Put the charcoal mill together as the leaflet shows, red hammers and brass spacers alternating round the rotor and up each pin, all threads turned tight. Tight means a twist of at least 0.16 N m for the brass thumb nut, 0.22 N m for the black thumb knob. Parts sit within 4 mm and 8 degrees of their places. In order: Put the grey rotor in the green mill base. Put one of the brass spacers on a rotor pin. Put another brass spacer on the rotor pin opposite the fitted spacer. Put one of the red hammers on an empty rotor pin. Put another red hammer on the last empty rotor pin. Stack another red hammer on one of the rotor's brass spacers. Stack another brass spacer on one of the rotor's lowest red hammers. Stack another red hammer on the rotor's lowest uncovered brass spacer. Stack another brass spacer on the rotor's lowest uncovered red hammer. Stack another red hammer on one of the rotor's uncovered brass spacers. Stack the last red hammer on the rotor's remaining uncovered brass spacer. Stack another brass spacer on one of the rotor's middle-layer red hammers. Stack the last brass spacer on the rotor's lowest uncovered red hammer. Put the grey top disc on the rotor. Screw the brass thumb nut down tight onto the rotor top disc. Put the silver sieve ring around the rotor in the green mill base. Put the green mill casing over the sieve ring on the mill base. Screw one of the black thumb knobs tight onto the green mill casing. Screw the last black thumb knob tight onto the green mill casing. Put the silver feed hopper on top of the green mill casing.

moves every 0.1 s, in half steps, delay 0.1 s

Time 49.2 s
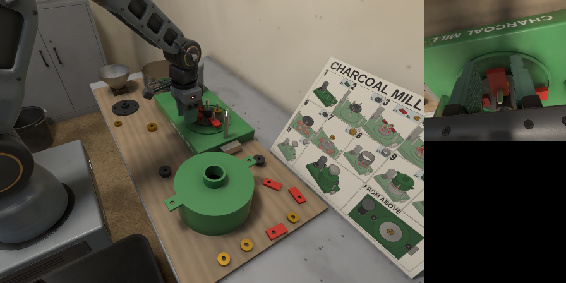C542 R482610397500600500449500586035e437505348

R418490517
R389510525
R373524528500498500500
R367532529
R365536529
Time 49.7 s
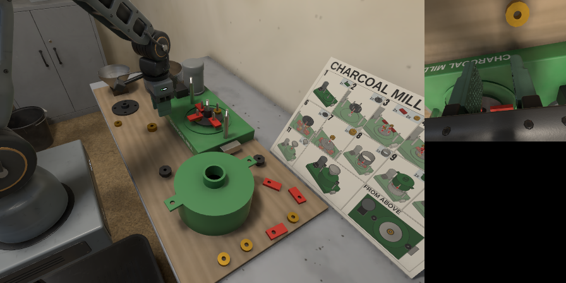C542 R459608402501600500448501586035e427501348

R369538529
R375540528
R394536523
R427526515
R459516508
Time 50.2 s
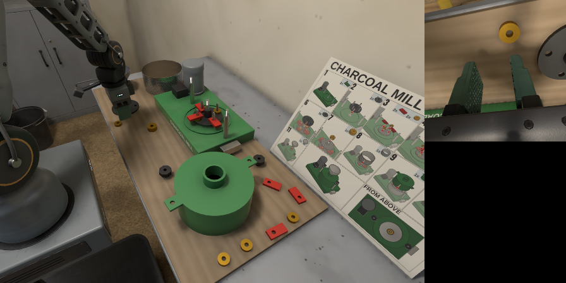C542 R427618409501600500448501585035e416503355

R483506505
hold
hold
R502500500
hold
hold
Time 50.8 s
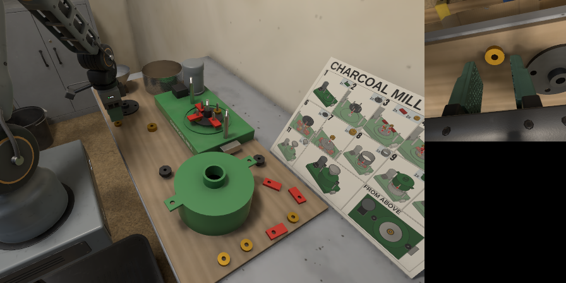C542 R422620410500600500448500586035e414504357

R502500500
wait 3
R500510500
R498522500500498500500
R498534500
R498536500
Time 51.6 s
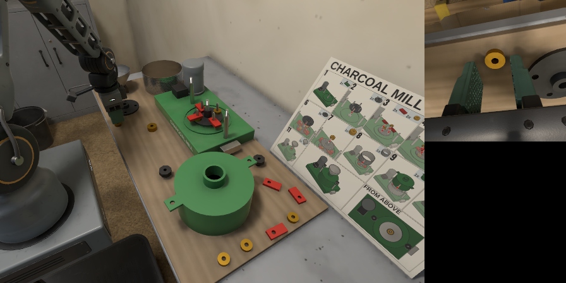C542 R422623410500600500448500585035e414505358

R500528498
R500516500
R500508498
R500502500
hold
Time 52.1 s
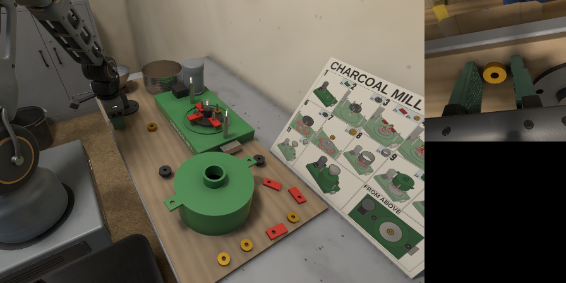C542 R422628410500600500447500585035e415508363

hold
hold
R500500500500500500465
hold
hold
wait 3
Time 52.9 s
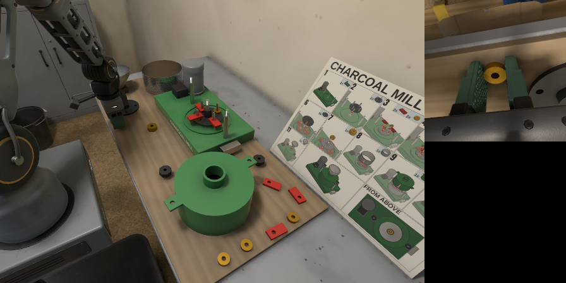C542 R422628410500600500447500585024e415508363

R502498500
R502490500
R506480499500496500500
R522464501500486500500
R545454501500472500500
R574448505500454500500
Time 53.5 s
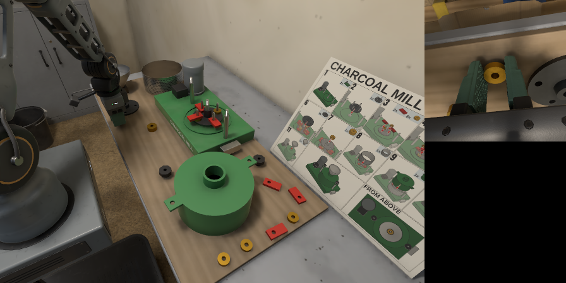C542 R423625410500600500445500584024e415506360

R598446505500438500500
R612448507500430500500
R618450506500426498500
R621454508500424498500
R623456507500422498500
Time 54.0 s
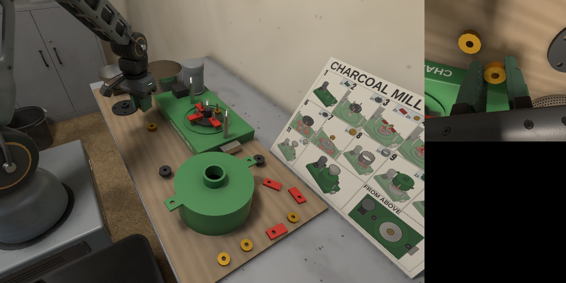C542 R445612411499600501412499548024e424503353

R625462507498422498500
R627468507500420498500
R620476506500424498500
R608480505500432498500
R580488506500448498500
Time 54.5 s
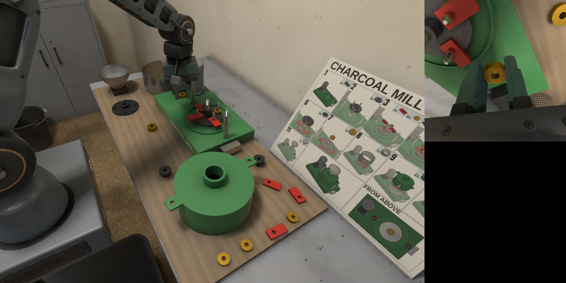C542 R480601412499600500403499474024e436508354

R551494504500466500500
R525498502500482500500
hold
hold
hold
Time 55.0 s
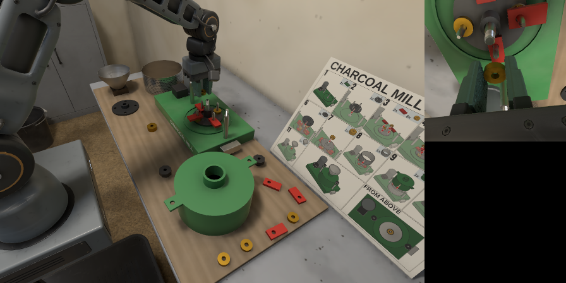C542 R493599413499600500414499448024e442512356

hold
hold
R498500500
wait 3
R500510500
R498524500
R498536500
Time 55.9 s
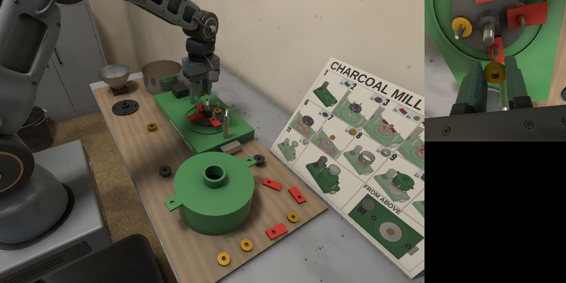C542 R492600413500600500414500448024e442512356

R500538500
R500542500
R500540500
R500532500
R500520500
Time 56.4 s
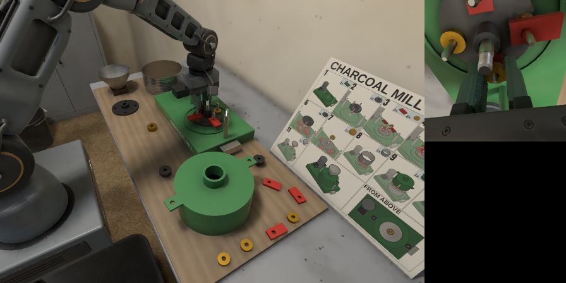C542 R492611413500600500414500448024e445515359

hold
hold
R500500500
hold
R500500500500500500510
R500500500500500500508
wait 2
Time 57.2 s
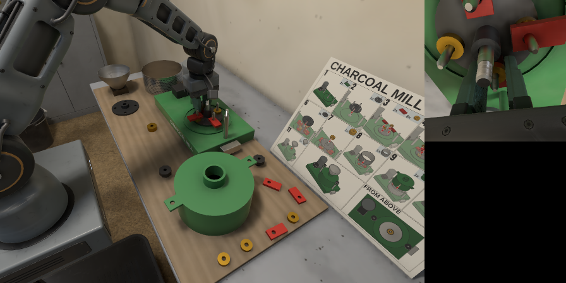C542 R492613413500600500414500448027e445516360

R500498500
R500488500
R502474498500504500500
R508452487500514500500
R518432475500528500500
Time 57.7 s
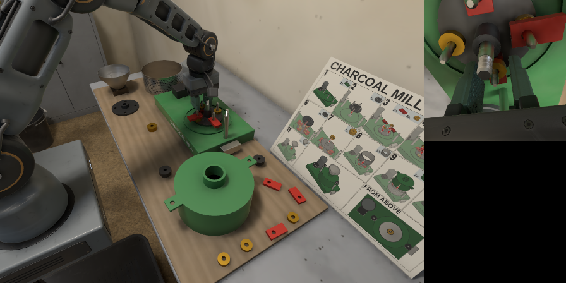C542 R492611413500600500414500449032e445515359

R533424454500552500500
R549430436500576500500
R560446418500594500500
R567462409500604500500
R568478406500608500500
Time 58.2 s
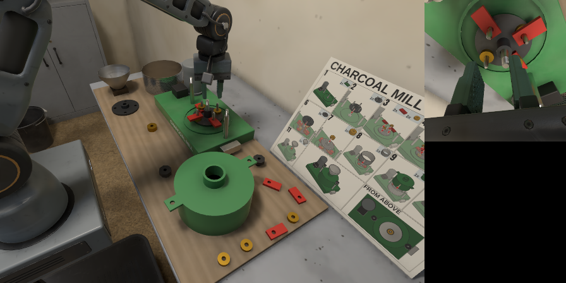C542 R500595402500600500400500491032e444508348

R570490406500610500500
R570506406498610500500
R569520408498610500500
R569536408500610500500
R568548406500610500500
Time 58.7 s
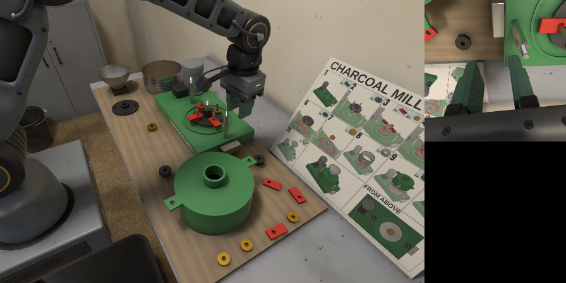C542 R520592376500600500445500583032e450509339

R567558411500604500500
R562566417500598500500
R550580433500580498500
R537586452500558498500
R524574470500536498500
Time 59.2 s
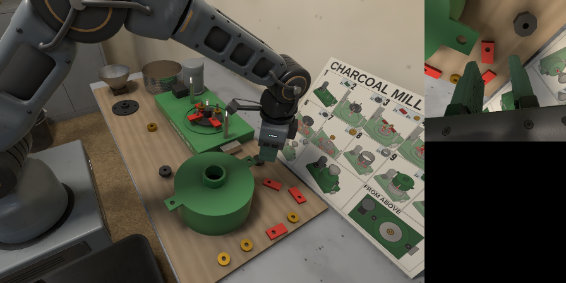C542 R535606355499600501525500597032e464518333

R514550484500520500500
R505526495
hold
R500500500500500498500
hold
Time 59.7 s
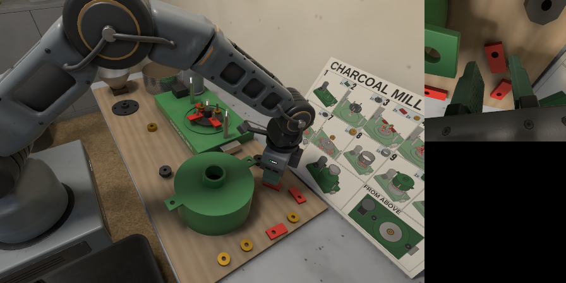C542 R539620349500600500547500588032e469524332

hold
R500512502
R500522502
R502534500500502500500
R502538500
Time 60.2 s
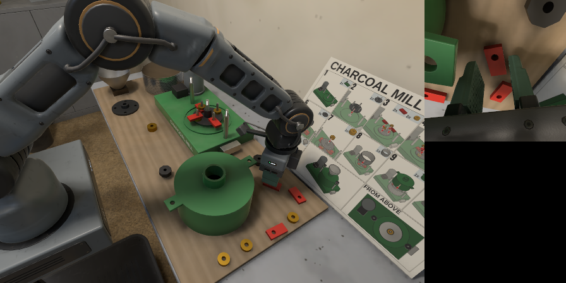C542 R539622349500600500548500588032e470525332

R502532500
R500516502
R500506500
hold
hold
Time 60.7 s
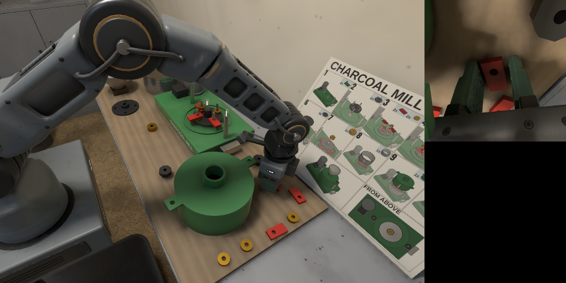C542 R539628349500600500548500588032e472528333

hold
R500500500500500500468
hold
hold
hold
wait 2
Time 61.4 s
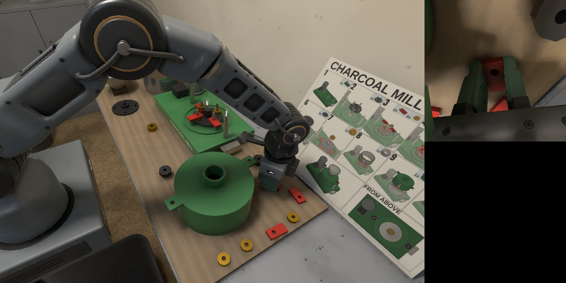C542 R539628349500600500548500588022e472528333

R500496500
R498484502
R497466507500498500500
R490434516498492500500
R486404525498486502500
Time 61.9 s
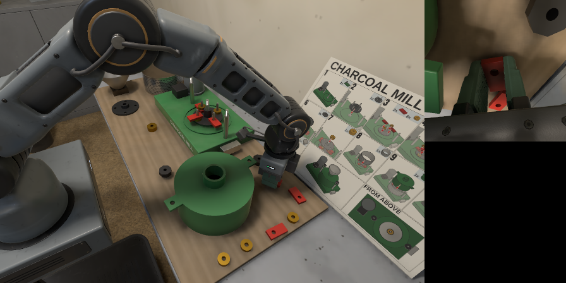C542 R539624350500600500547500588021e471526333

R475394544500478502500
R463402564500470500500
R449420589500458500500
R441434604500448500500
R439448613500444502500
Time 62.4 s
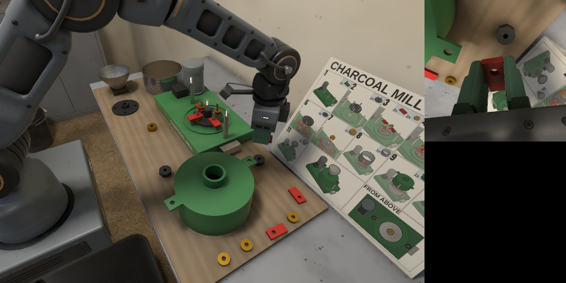C542 R530600366501600500522500598021e459514336

R435456615500444502500
R435474615500444502500
R435494617500442500500
R438522611500446500500
R445536602502450500500
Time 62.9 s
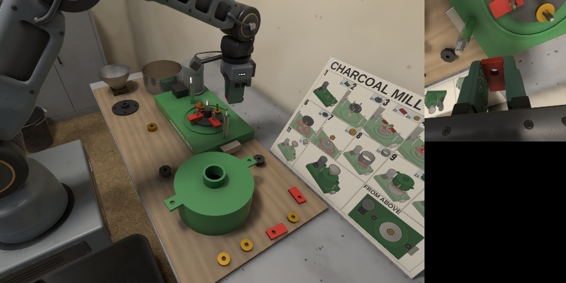C542 R515592393500600499476501597021e450512347

R457534577502462502500
R473524549500476502500
R487514522500488500500
hold
R500500500
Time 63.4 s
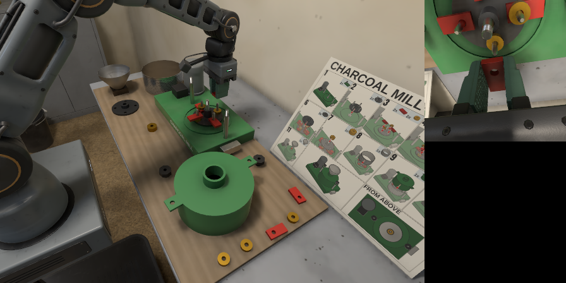C542 R505599411500600499448500585021e449516356

hold
R502502500
R502512500
R502524500
R500534500500498500500
R500540500
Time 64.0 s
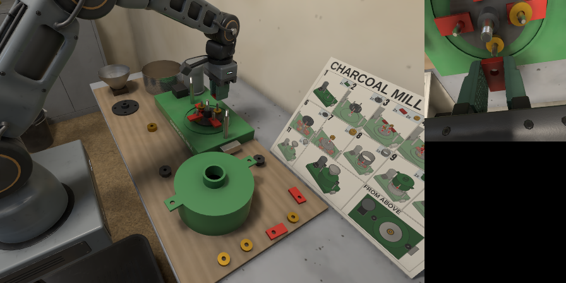C542 R506602411500600500448500585021e450517357

R500542500
R500540500
R500530500
R500520500
R500508500
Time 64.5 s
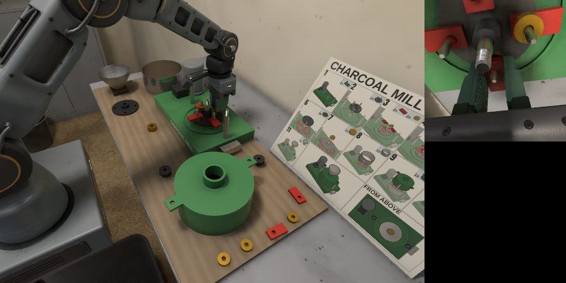C542 R505611411500600500447500585021e452521359

R500502498
hold
hold
R500500500500500500513
hold
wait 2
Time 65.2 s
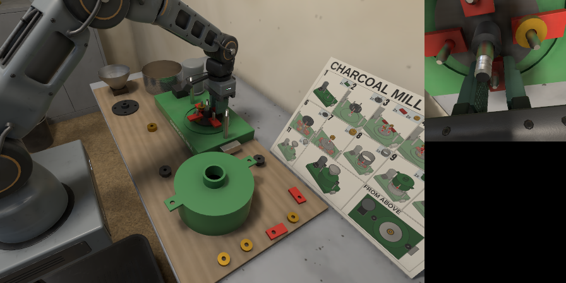C542 R505613411500600500447500585021e452521359

hold
hold
R500498500
R500490500
R502476498
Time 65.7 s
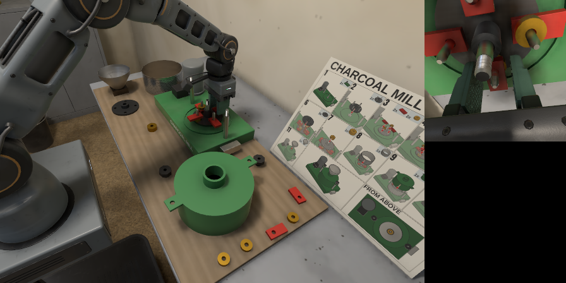C542 R505613411500600500447500585034e452521359

R508454487
R515436469500498500500
R528426443500496500500
R538426419500496500500
R549440401500496500500
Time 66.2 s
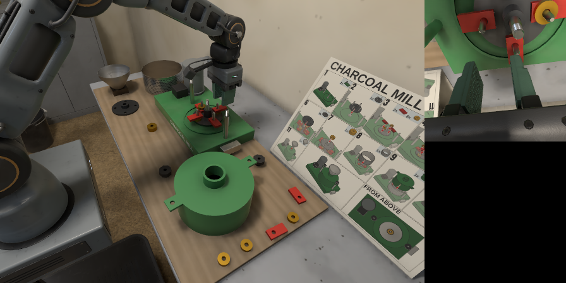C542 R509600405500600500446500584034e450515354

R556458390500494500500
R559486386500492500500
R560510381498492500500
R559532384498494500500
R558546382500494500500
